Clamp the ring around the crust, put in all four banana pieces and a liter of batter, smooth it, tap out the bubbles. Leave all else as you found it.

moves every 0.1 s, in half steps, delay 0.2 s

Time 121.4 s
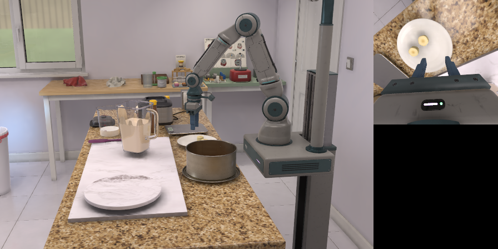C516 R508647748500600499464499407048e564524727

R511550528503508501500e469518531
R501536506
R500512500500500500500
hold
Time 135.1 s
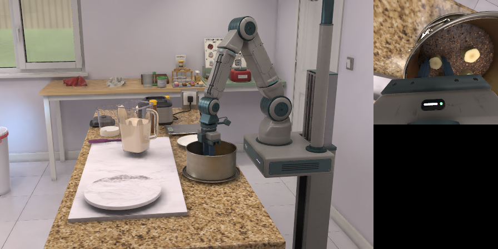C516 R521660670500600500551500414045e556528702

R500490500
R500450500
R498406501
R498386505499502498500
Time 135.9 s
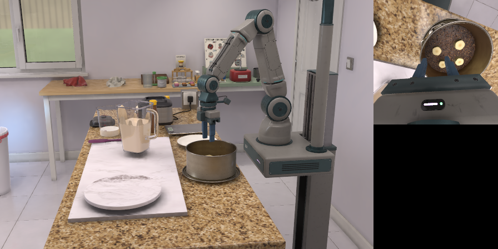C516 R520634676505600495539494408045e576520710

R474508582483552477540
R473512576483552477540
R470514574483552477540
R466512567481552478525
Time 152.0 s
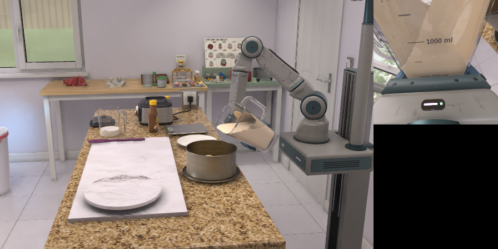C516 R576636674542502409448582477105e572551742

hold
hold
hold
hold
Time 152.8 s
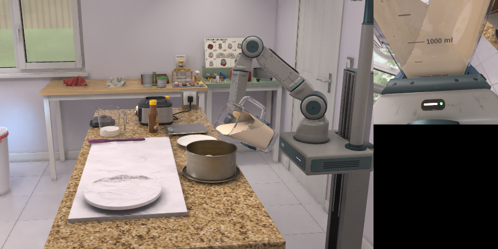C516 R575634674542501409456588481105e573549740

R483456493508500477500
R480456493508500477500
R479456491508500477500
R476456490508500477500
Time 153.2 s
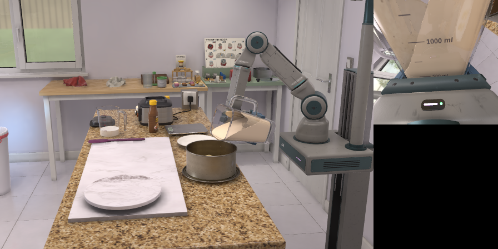C516 R572626672542501409477597490105e577544736

R476456490508500477500
R479458491508500477500
R482456492510500476500
R479456491510500476500
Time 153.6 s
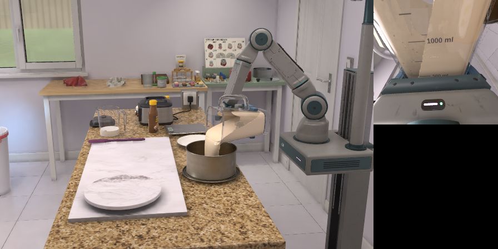C516 R567618670543500410498600499105e581540733

R476454490510500476500
R476458490508500477500
R485472494505500488500
hold
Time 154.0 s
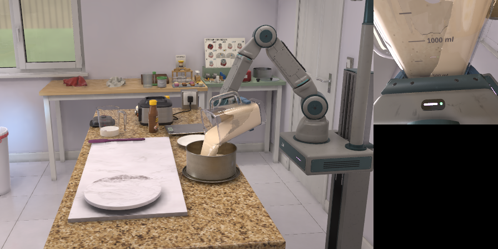C516 R561609668543499410521597509105e584537730

R501496502497502504500
hold
hold
R500498500
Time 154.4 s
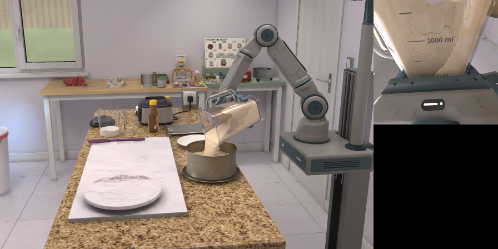C516 R561609668542499409521597509105e585536730

hold
hold
hold
hold
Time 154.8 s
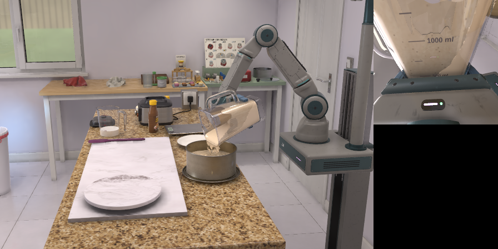C516 R561609668542499409521597509105e585537730

hold
hold
hold
hold
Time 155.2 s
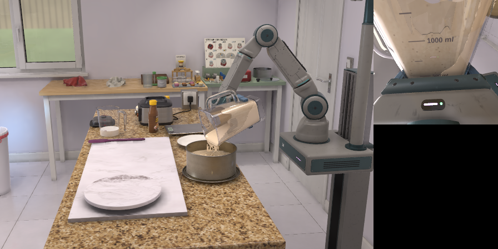C516 R561609668542499409521597509105e585537730

hold
hold
hold
hold
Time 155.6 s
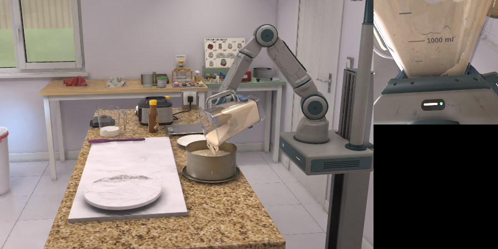C516 R561609668542499409521597509105e585537730

hold
hold
R515520507492500518500
R531544515483500536500
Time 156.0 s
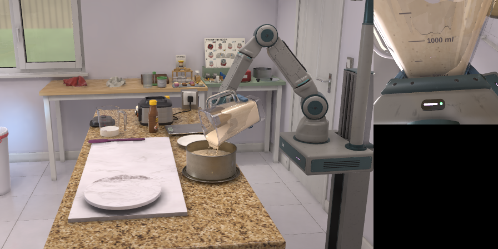C516 R561609668542499409521597509105e585537730

R536550517480500543500
R533550514482500542500
R532548512482498542500
R533548514482498542500
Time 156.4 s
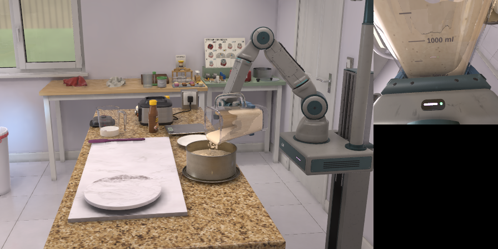C516 R568620671542500409492600496105e580541734

R533546514482500542500
R530546513482500542500
R525542512482500542500
R517534507483500539500
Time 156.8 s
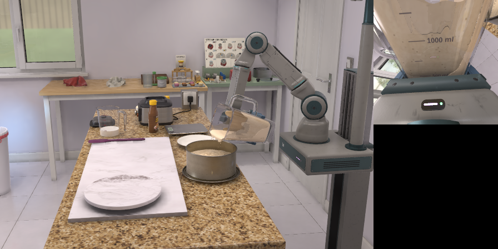C516 R575632674542501409459589481105e574547738

R509518504489500526500
hold
hold
hold
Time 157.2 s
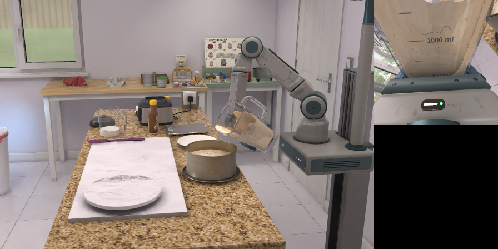C516 R576636674542501409446581476105e572551741

R501496502500500500500
hold
hold
hold
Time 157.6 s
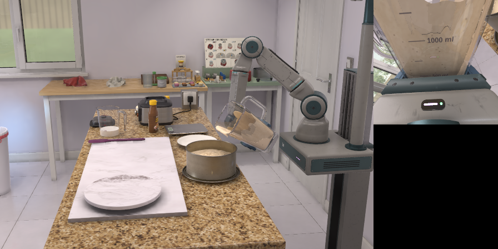C516 R576636674542502409447581477105e572550741

hold
R500496500500500500500
hold
hold
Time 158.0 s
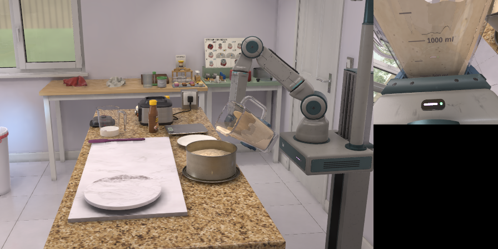C516 R576636674542502409447582477105e572550741

R500504500494500515500e498508513
R500514500486500533500
R497514499480500543500
R492506498479500546500
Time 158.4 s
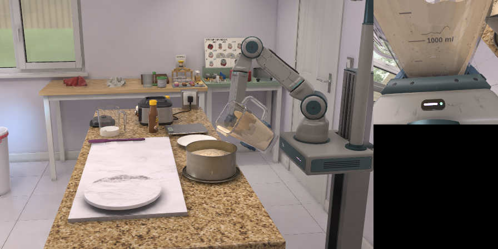C516 R576638674542502409435571472105e571552743

R482498508481504545500
R466492525483510544500
R445486553490516535500
R428484576496524523500
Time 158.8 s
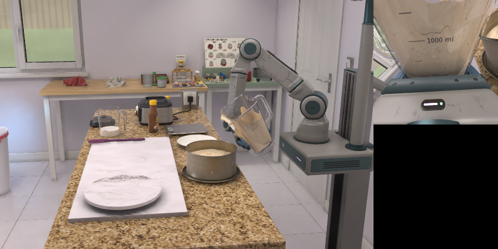C516 R572638676538503408417545467105e572553748

R413482587500530516500
R406480586500532516500
R398478576502532517500
R392478569502534517500
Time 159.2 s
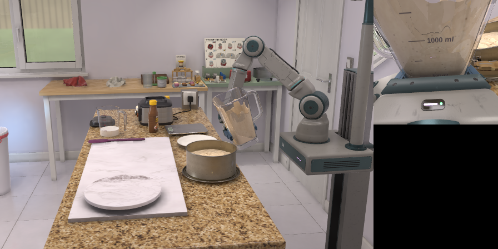C516 R551635696515507401405530488105e578551757

R383478557501534518500
R378478548498534517500
R373478535500536516500
R369476524501536518500
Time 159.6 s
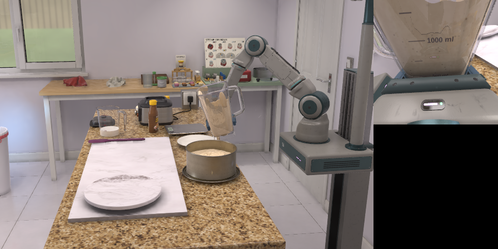C516 R526631708489507401402518512105e579552761

R367476511501534518500
R367478502500532516500
R368476492500532516500
R370476487501532515500
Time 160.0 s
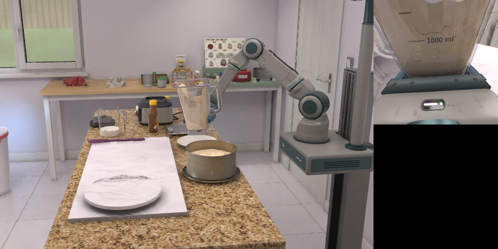C516 R501627710468505405406507533105e576556761

R405480488501524511500
R458488494
R493492499499504503500
hold
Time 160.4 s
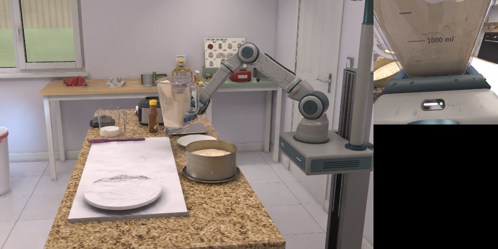C516 R482624708453503412412499547105e571560759

hold
hold
B501500500
B508500500
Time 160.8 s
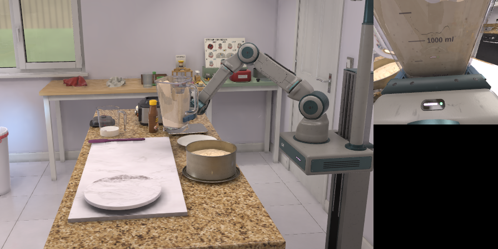C516 R482624708452503412412499548105e571560759

B521500500
B536500500
B548500500
B556500500
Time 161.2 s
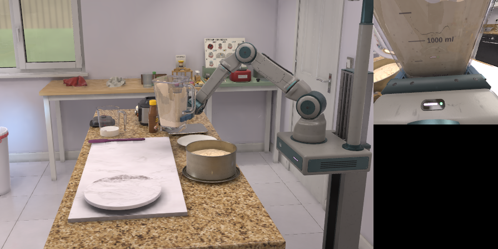C516 R471624707452503412412499548105e563560758

B558500500
B557500500
B551500500
R503494501 B540500500
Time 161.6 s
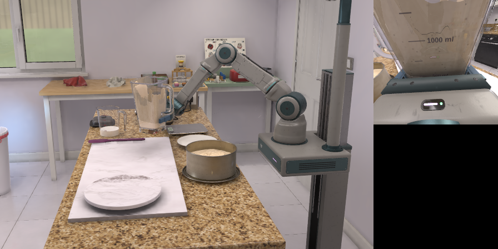C516 R449624703452503412412499548105e539560754

B526500500
B512500500
hold
hold
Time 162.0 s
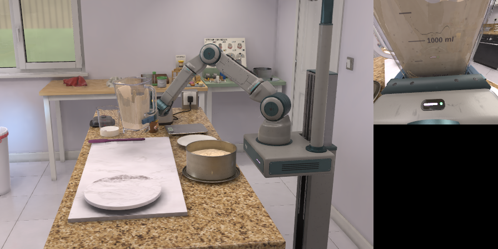C516 R436624701452503412412499548105e527560752

hold
hold
hold
hold
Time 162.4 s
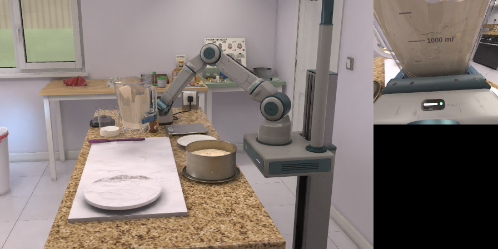C516 R437624701452503412412499548105e527560752

R502532499
R502568499
R500586500
R500578500
